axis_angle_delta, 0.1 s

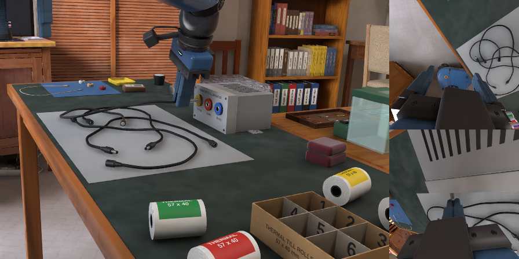R 691 -205 50, 24 24 -94, -66 -67 -34, 6. L 596 109 180, 0 0 -100, 0 -100 0, 94. Camera -208 -505 251, 92 28 -27, 30 -95 4

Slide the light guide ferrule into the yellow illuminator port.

right position: 0.3 -0.3 0.2; gripper: 0.0
left position: -0.1 0.0 0.1; rotation: -0.02 -0.96 0.30 0.1
